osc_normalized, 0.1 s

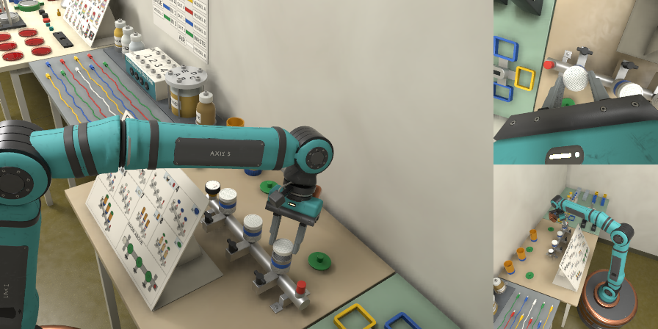R 283 -605 145, -30 8 -95, 26 96 0, 45. Base. Camera -437 -615 901, 79 12 -61, 19 -98 5

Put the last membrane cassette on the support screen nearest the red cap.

[0.001, 0.003, -0.025, 0.000, 0.000, 0.000, 0.24, 0.000, 0.000, 0.000]
